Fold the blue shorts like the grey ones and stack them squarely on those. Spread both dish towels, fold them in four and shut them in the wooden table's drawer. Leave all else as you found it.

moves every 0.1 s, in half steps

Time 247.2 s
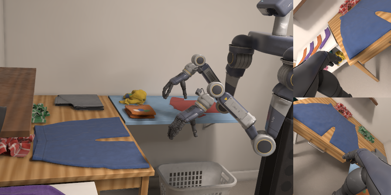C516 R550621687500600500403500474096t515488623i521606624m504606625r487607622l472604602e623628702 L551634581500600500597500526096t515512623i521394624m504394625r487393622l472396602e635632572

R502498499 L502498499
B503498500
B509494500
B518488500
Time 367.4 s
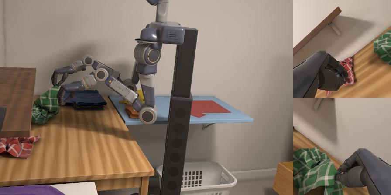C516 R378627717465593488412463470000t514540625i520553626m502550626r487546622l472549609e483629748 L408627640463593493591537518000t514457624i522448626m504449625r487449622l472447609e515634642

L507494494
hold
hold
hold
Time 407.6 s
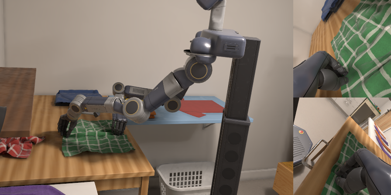C516 R480669655493600496529498404000t515533624i520546624m503548625r488546622l472549610e546628682 L416668634476597496533504406000t516461625i523447626m502449626r488453622l472451609e500608573

Rm502490495
hold
Ri498483491
Rt504533485
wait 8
R502488499 L504492499498500501500
R504474499500500500500 L504476499
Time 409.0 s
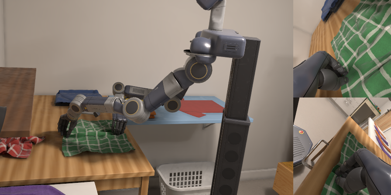C516 R480668655494600496529498404000t515533624i521545624m502548626r488546622l472549610e546628682 L416667633476597495533503406000t516460625i523447627m502449626r488453622l472451609e500609573

R502466499499500502500t504533485 L502466499499500502500
R504466501 L504464499499500504500
R504464501499500502500 L504464499
R502464499 L502464499
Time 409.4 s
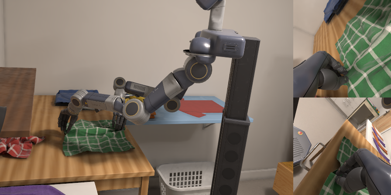C516 R480661655492600496530498405000t516534624i521546624m502547625r488546622l472549610e546628683 L416661633474596495533504406000t517459625i523446627m502451625r488453622l472451609e501609570

R502466499501500502500 L502464499499500502500
R502470499501500502500 L502468499e493490489
R502480499 L502480499
hold
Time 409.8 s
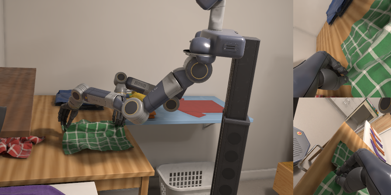C516 R480654655491599496530499405000t516534624i521546624m502547625r488546622l472549610e545627683 L416654633473596494533503406000t517459625i523446627m503451625r488453622l472451609e500607568

hold
hold
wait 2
R503478497499500504500 L505478497499500504500
R506456492498500507500 L507456494498500507500
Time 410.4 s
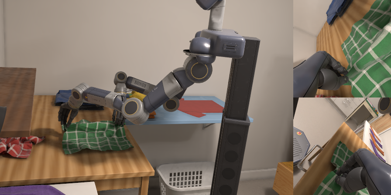C516 R480652655490599495530499405000t516535624i521546624m502547625r488546622l472549610e545627683 L416652633472596494533503406000t517459625i523446627m503451625r488453622l472451609e500608567

R508448492498500507500 L506448492498500507500
R506450492498500507500 L506448492498500507500
R506452490498500507500 L504450493498498507500
R506452490500500506500 L504450493498500507500
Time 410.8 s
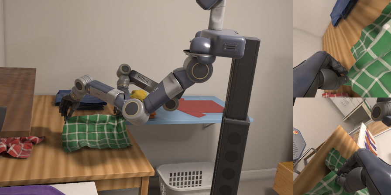C516 R481641653484599494530499405000t516535624i521546624m502547625r488546622l472549610e544627682 L416641632467594492533504406000t517459625i523446627m503451625r488453622l472451609e500607565

R506450492500500508500 L504450493498500507500
R506450492498500509500i497483491e486492508 L504450493498500507500
R506450492498500507500e484490517 L506450492498500507500
R506452490500500506500e482488519 L506450492498500507500
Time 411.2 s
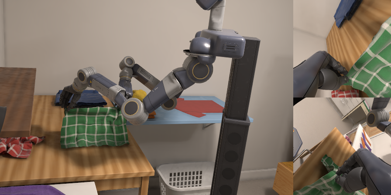C516 R482630651478597493530500405000t516535624i521546624m502547625r488546622l472549610e541625684 L417630630462592491533504406000t517459625i523446627m503451625r488453622l472451609e499606562

R508456483499500504500e484488519 L508456485498500507500
R512460476497500505500e486490518 L510460477497500505500
R513460472497500505500e486490516 L511462472497500505500
R511460472497500505500e483486515 L511460472497498505500
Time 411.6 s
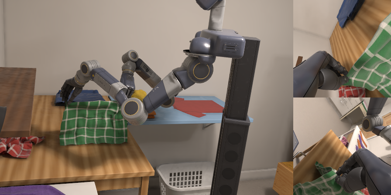C516 R483622647475596492530500405000t516535624i521546624m502546625r488546622l472549610e538623688 L418622626458590489532504405000t517459625i523446627m503451625r488453622l472451609e499605559

R511462472497500505500e482484517 L512462474499498504500
R514462474497500505500e482484517 L512462474499500504500
R512462474498500507500e478482518 L512462474497500505500
R511462472e476478519 L509460473497500505500
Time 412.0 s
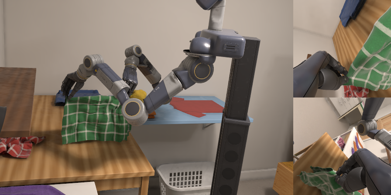C516 R485613641471595491530500405000t516535624i521546624m502546625r488546622l472549610e533619692 L420613620455589488533504406000t517459625i523446627m503451625r488453622l472451609e499604555

R513462472499500504500e476476517 L509460473497500505500
R512464474497500505500e478476516 L510464475497500505500
R508478485 L508478485
hold
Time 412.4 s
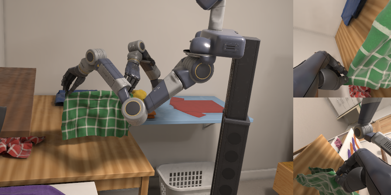C516 R487605635468594490530500405000t516535624i521546624m503546625r488546622l472549610e529615695 L422605614452587486533503406000t517459625i523446627m503451625r488453622l472451609e499603552

hold
hold
hold
R502498499 L504498501
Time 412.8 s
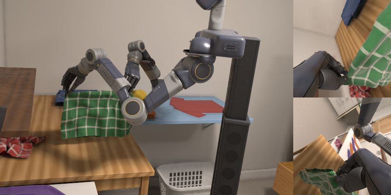C516 R487606635468594489530500405000t516535624i521546624m503546625r488546622l472549610e529615695 L422605614452587486533503406000t517459625i523446627m503451625r488453622l472451609e499603552

hold
hold
L502498501
hold
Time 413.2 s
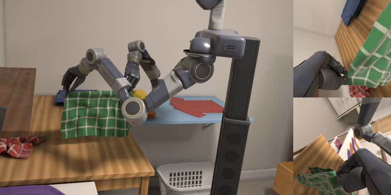C516 R487605635468594489530500405000t516535624i521546624m503546625r488546622l472549610e529615695 L422605614452587486533503406000t517459625i523446627m503451625r488453622l472451609e499603552

hold
hold
R502500501501500502500
hold
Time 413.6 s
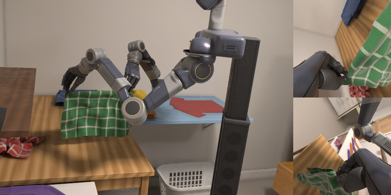C516 R487605635467594490530500405000t516535624i521546624m503546625r488546622l472549610e529615695 L422605614452587486533503406000t517459625i523446627m503451625r488453622l472451609e499603552

hold
hold
hold
hold
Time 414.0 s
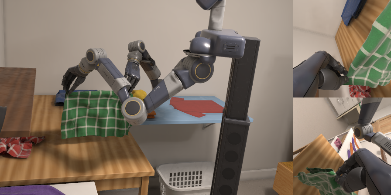C516 R487606635467594490530500405000t516535624i521546624m503546625r488546622l472549610e529615695 L422605614452587486533503406000t517459625i523446627m503451625r488453622l472451609e499603552

hold
hold
hold
hold
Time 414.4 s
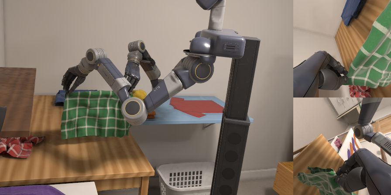C516 R487606635467594490530500405000t516535624i521546624m503546625r488546622l472549610e529615695 L422605614452587486533503406000t517459625i523446627m503451625r488453622l472451609e499603552

hold
hold
hold
hold
R503516497e509504510 L503516497502500501500
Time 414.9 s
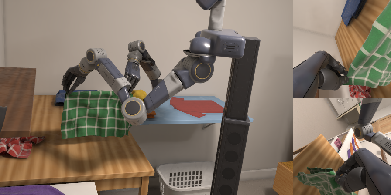C516 R487606635467594490530500405000t516535624i521546624m503546625r488546622l472549610e529615695 L422605614452587486533503406000t517459625i523446627m503451625r488453622l472451609e499603552

R504534493e519508518 L504534493505500503500
R506540490e523514510 L506542490505500503500
R508538490500500500500 L507540488504500501500
R508536483501500498500 L507536481506500498500
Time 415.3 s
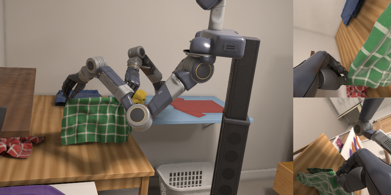C516 R487614633467594490530500405000t516535624i521546624m503546625r488546622l472549610e534618697 L423614612451587489533507406000t517459625i523446627m503451625r488453622l472451609e505609551

R508532475505500497500 L510530477505500497500
R511530470507500496500 L511528472505500497500
R511528470507500494500 L509528471507502496500
R511528472507502494500 L509528471507502494500
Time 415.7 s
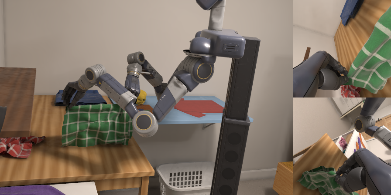C516 R489621627471596494530503405000t516535624i521546624m503546625r488546622l472549610e534619694 L424621607453588494532511406000t517459625i523446627m503451625r488453622l472451609e511614549

R511530472505502497500 L511530470507500494500
R511530472505500497500 L511530472505500495500
R511528472505500495500 L511528472505500497500
R511528470505500497500 L511528470507500496500
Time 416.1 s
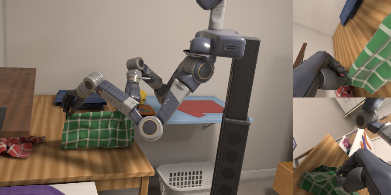C516 R491628621475597499529507405000t516535624i521546624m503546625r488546622l472549610e535620691 L426628600457590498533514406000t517459625i523445627m503451625r488453622l472451609e517618547

R512530468506500498500 L512530468507502496500e526512489
R513530465505500497500 L513530463506502498500
R513530465505500497500 L513530465506500498500
R512530468506502498500 L511530466505500497500
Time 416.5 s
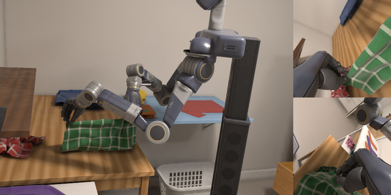C516 R493635613477597504530510405000t516535623i521546624m503546625r488546622l472549610e534620687 L429635593459591503532518407000t517459625i523445627m503451625r488453622l472451609e523621546

R512530468504500499500 L511530466505502497500
R513530465503500497500 L512530468508502498500
R513528465505500497500e497502474 L513530465508500498500
R512528468506500498500 L513530465505500497500
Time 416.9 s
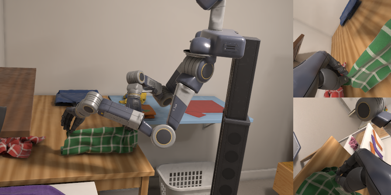C516 R496642605479598508530514405000t516535623i521547624m503546625r488546622l472549610e533621682 L431642585461592509532522408000t517459625i523445627m503451625r488453622l472451609e528624546

R511530466506502498500 L511528466506500498500
R511530466504502499500 L511528466506500498500
R514526467503500497500 L514528467504502499500
R514526467503500497500 L513526465504502499500
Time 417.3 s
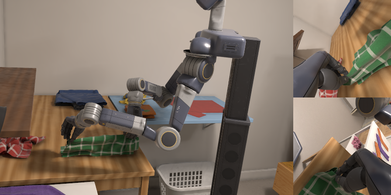C516 R498649598481598512529517406000t516535623i521547624m503546625r488546622l472549610e532620677 L433649577462592513532526409000t517459625i523445627m503451625r488453622l472451609e532625546

R511526466504502499500 L514526467506502498500
R514528467504500499500 L511528466505500497500
R514528467502500499500 L511528466505500497500
R514526467501500498500 L513526465504500499500
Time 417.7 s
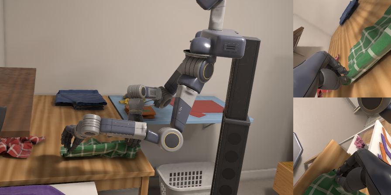C516 R500655590483597515529520406000t516536623i521547624m503546625r488546622l472549610e531619672 L436655570464592517531529410000t517459625i523445627m503451625r488453622l472451609e534625545

R513526465503500497500 L513526465504500499500
R513524463 L513522465
R515522463 L514520461
R514520461 L514520461
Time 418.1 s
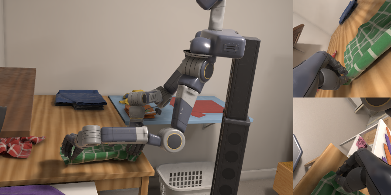C516 R503660583484597517529521407000t516536623i521547624m503546625r488546622l472549610e529618666 L438660562464592519532531410000t517459625i523445627m503451624r488453622l472451609e536626544

R514520461 L515520463
R514516467 L512516468
R512512476 L510512475e500494485
R507506488 L507506488
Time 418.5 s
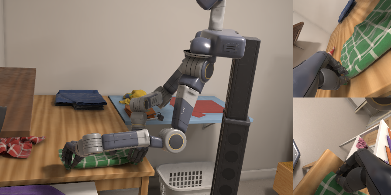C516 R506665574484597517529521407000t516536623i521547624m503546625r488546622l472549610e529616661 L441665554464591519532531410000t517459625i523445627m503451624r488453622l472451609e536625542

hold
hold
hold
hold
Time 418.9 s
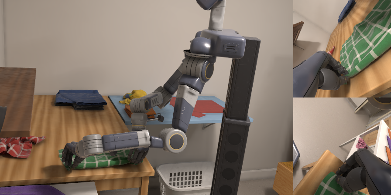C516 R506665573484597517529521407000t516536623i521547624m503545625r488546622l472549610e529616660 L441665553464592519532531410000t517459625i523445627m503451624r488453622l472451609e536625542

hold
hold
R503498503
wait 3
Rt502527488i498486493m502495497r500503501l500502500 L502498499t502470485i496521491m502505497r500498500l500498500
R502498499t500511495i499502499m501507500r499509501l498510501 Lt500490494i498505497m501493500r499489501l498489501
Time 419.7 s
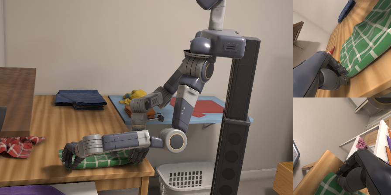C516 R506665574484597517529521407000t516536623i521547625m503546625r488547622l472550610e529617661 L441665553464592519532531410000t517459625i523445627m503451625r488453622l472451609e536625542

Rt499491500i500521501m500521501r499523501l499521501 L502496499t498513499i499487499m501484501r499479502l499477501
R502496499t499483501i500524501m500526501r499523501l500523500 L502494499t498523500i499482499m501481501r500480500l501477500
R504496499t500479502i500519500m501521500r501514499l502515499 Lt498526501i498481499m501484500l502485499
Rt500488502i500511500r501508499l502507499 L504496499t499514501i499489499m500488500r501492498l502492499
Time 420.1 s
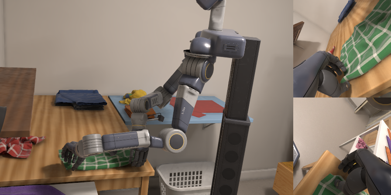C516 R506665573484597517529521407033t515523624i521570626m503571626r487570623l471573610e529616660 L441664553464592519532531410032t515477624i522429626m504432625r487431622l472427610e536625542

R502498499t500496501r501505499l501504499 L504496499t500504500i499497499r500494499
R502498499m500501500 Lm500497500
Rt500501500 L502496499t500499500
R502494499 L502492499
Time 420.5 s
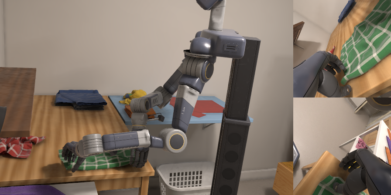C516 R506665573484597517529521407041t515519625i521574626m504575625r488575622l472577609e529616660 L441664552464592519532531410041t515481624i521425625m504426625r487426621l473423609e536625541

R502476499492500500500 L504474499496500499500
R504456501485500498500 L504456499491500498500
R505448503482500496500 L502450499489500497500
R502448501481500499500 L502450501488502495500
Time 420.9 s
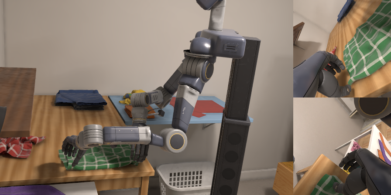C516 R506657572485599507529512405041t515519625i521574626m504575625r488575622l472577609e529617663 L441656552466593514532525409040t515481624i521425625m504426625r487425621l473423609e536624540

R502450499481500499500 L504450499488500495500
R502454499483500498500 L504452499489500497500
R502472501491500498500 L502470499
R504490501
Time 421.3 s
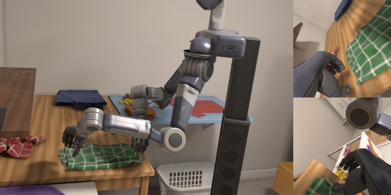C516 R506648572486599496530500404041t515519625i521574626m504575625r488575622l472577609e530619666 L441648551468595507532517407040t515481624i521425625m504426625r487425621l473423609e534622538

L502498501500500500500
hold
B501499501
B505495508
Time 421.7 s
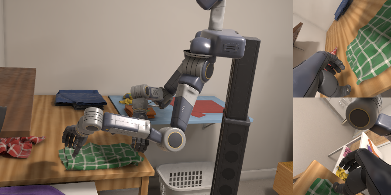C516 R506648571486599496530500404041t515519625i521574626m504575625r488575622l472577609e530618666 L441648551468595507532517407040t515481624i521425625m504426625r487425621l473423609e534622538

B513488521
B522479536
B531471548
B538465558
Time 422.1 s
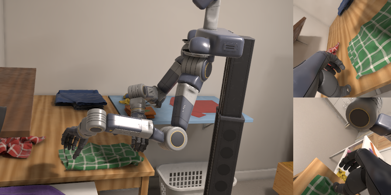C516 R505648573487599495539501408041t515519625i521574626m504575625r488575622l472577609e518619670 L442647546468595504542518411040t515481624i521425625m504426625r487425621l473423609e535622543

B542461566
B544460570
B545460570
B544462567
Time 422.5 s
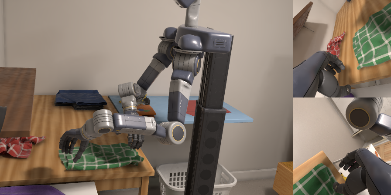C516 R499647578488599492558500418041t515519625i521574626m504575625r488575622l472577609e492618674 L443647538468595497559517421040t515481624i521425625m504426625r487425621l473423609e536622554

B539465562
B533470552
B525476540
B517484527
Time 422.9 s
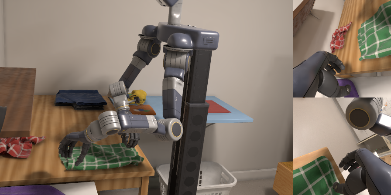C516 R494648580490599490569500428041t515519625i521574626m504575625r488575622l472577609e472618674 L445648532469595492571517431040t515481624i521425625m504426625r487425621l473423609e534622563

B507493513
hold
hold
hold
